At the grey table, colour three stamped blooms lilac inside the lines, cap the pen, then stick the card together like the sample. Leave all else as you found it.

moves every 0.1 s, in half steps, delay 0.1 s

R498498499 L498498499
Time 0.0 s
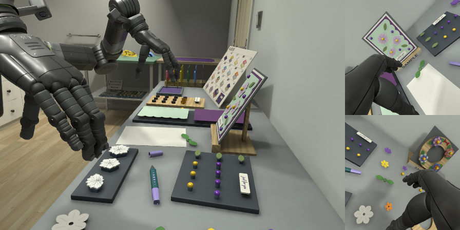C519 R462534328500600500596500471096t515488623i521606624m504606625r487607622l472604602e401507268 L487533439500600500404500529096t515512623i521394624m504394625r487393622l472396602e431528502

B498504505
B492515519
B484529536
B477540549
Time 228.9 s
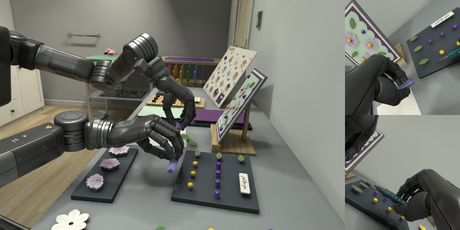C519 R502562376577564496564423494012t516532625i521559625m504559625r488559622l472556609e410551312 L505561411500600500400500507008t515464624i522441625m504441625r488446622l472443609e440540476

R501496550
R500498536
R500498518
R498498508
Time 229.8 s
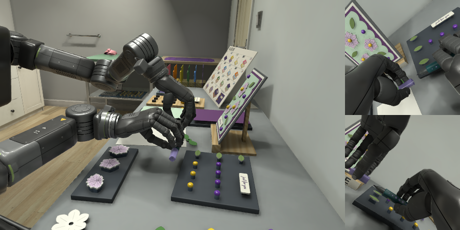C519 R502562386577564495564423495012t516532625i521559625m504559625r488559622l472556609e414553318 L505561411500600500400500507009t515465624i521441625m504441625r488446622l472443609e440539476

R495494509503492499500 Lt502480493i499513495
R495494509504490500500
R494494511506490501500
R497494514504492500500
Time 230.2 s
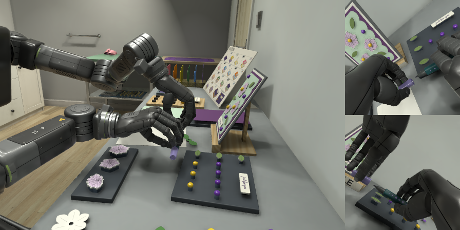C519 R502562387576564501564424496012t516532625i521559625m504559625r488559622l472556609e413553316 L505561411500600500400500507009t515465624i520441625m504442625r488446622l472443609e440539476

R499496520t500506498m500498499
R500498522t501512496i499493498m500497499r500499500
R500498522t502520493i499489496m500495498r500498499e511498514
Rt502523491i499487495m500494497r500497499
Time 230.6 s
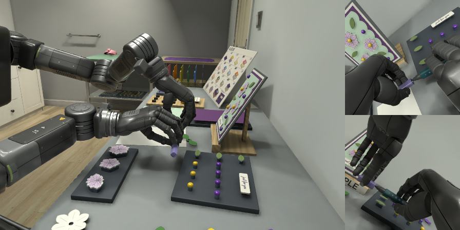C519 R502561391576564504564424497011t516534624i521560625m504559625r488558622l473556609e414553319 L505561411500600500400500507009t515465624i520441625m504442625r488446622l472443609e440539476

R499496506i499486495m500494497l500499500
hold
Ri500486495
hold
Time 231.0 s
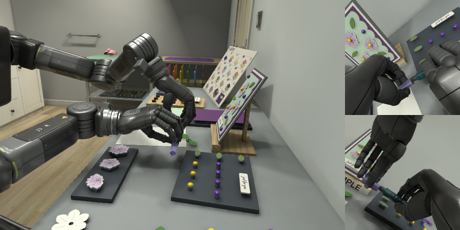C519 R502561392576564504564424497009t516535624i520559625m504559624r487557621l472556609e415553319 L505561411500600500400500507009t515465624i520441625m504442625r488446622l472443609e440539476

Lt501481493
hold
hold
hold
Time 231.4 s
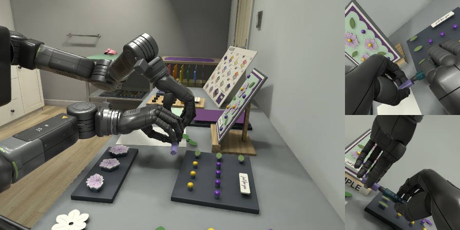C519 R502561392576564504564424497009t516534624i521559625m504559624r487558621l472555609e415553319 L505561411500600500400500507009t515465624i520441625m504442625r488446622l472443609e440539476

hold
R496498503497500501500t501521492
hold
R497496505497500501500
R500496509
R500496513
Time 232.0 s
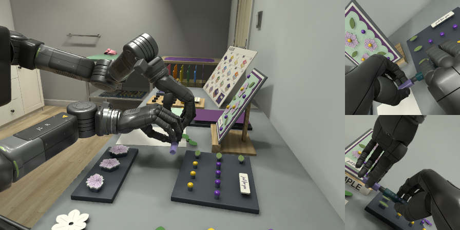C519 R502561393576565503565424498009t516534624i521559625m504559624r487558621l472555609e416553320 L505561411500600500400500507009t515465624i520441625m504442625r488446622l472443609e440539476

R498498512
R496498512
R497498510t501524490i499484494m501493497r501497499
Rt501527488i499482493m501492497r501496499
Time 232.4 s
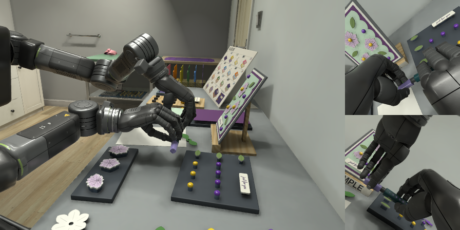C519 R502561394576565502565424498009t516535624i521559625m504558624r488557621l472555609e416553321 L505561412500600501400500507009t513465624i520441625m504441625r488446622l472443609e440539476

Rt502530486i499481492
hold
hold
R496498503i497481492r500495498
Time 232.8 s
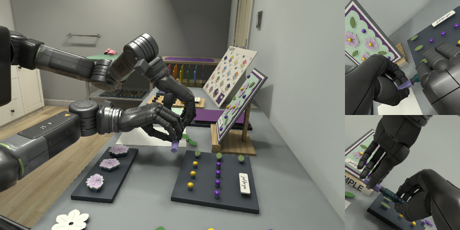C519 R502561394576565502565424498009t516535624i523559625m504558625r488558622l472555609e416553321 L505561412500600501400500507009t513465624i520441625m504441625r488446622l472443609e440539476

R497500496
R497500494 Lt504482494
R497500492t502527489i498482493
Rt501520492i499486494m500494497r501496499
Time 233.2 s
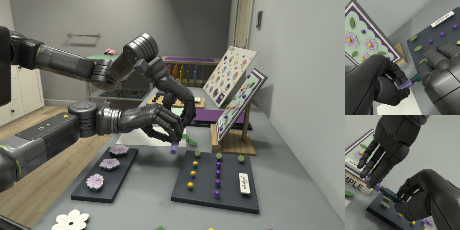C519 R502562393576565503565424498009t516535624i521559626m504558625r488557621l472555609e415553320 L505561411500600500400500507009t515465624i520441625m504442625r488446622l472443609e440539476

R500498500
R499498506t500521492
R499496511i499486495
R496498512
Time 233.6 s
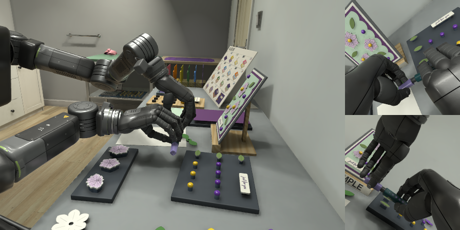C519 R502562394576565502565424498009t516534624i522559625m504558624r488556622l472555609e416553321 L505561411500600500400500507009t515465624i520441625m504442625r488446622l472443609e440539476

R496496512
Rt501525490i499485494
Rt502528488i499483493m501494497r500496498
Rt502531486i499481492m501493497
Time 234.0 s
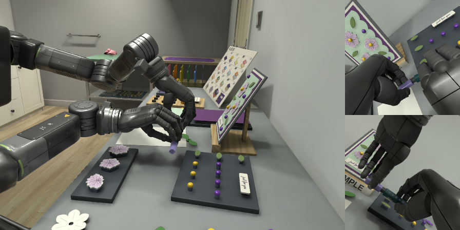C519 R502562394576565502565424498009t516534624i521559625m504558624r488556621l472555609e416554322 L505561412500600501400500507009t515465624i520441625m504442625r488446622l472443609e440539476

hold
hold
R496498503 Lt501482493
R496500498
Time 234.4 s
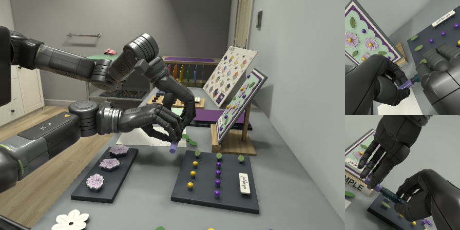C519 R502562394576565502565424498009t516534624i523558625m505558624r488556621l472555609e416554321 L505561412500600501400500507009t514465624i520441625m504442625r488446622l472443609e440539476

R497500494
R497500494
R497498496t501524491i496485494m500495498r500497499 Lt502480493
Rt500522492i496486494m500496498
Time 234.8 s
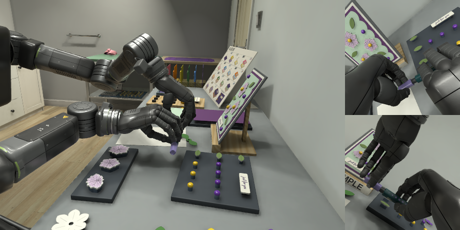C519 R502562393576565503565424498009t516534624i523558625m505558624r488556621l472555609e415554320 L505561411500600500400500507009t514465624i520442625m504442625r488446622l472443609e440539476

R500498504
R500498509i500486495e508496506
R498496512
R496496512
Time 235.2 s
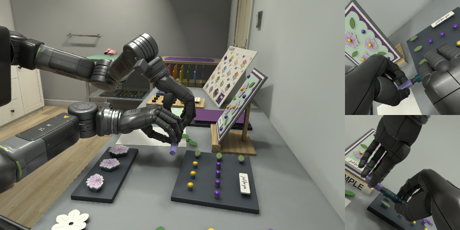C519 R502562394576565502565424498010t515533624i521558625m505558624r487556621l472555609e416553321 L505561411500600500400500507009t514465624i520442625m504442625r488446622l472443609e440539476

Rt502524491i499486494m500495498r501496498
Rt503527489i499484493m500494498
Rt503530487i499482492
Rt503532486m500493497
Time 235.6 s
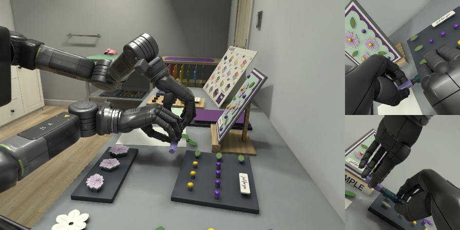C519 R502562394576565502565424498009t515533624i522558625m504558624r488556621l472555609e416553321 L505561412500600501400500507009t513465624i520442625m504442625r488446622l472443609e440539476

Ri498482492
R498498504
R498496499
R498496495
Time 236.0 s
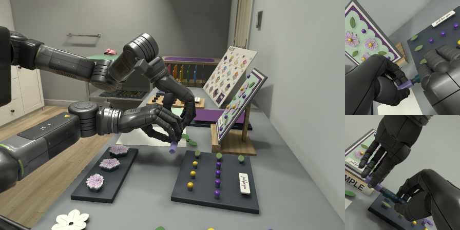C519 R502562394576565502565424498009t515534624i522558625m504557624r488556621l472555609e416553321 L505561411500600501400500507009t513465624i520442625m504442625r488446622l472443609e440539476

R497496494 Lt504480493
R498496495t502525490i498485494m500496498r500497499
Rt502522492i498487495
R499496502
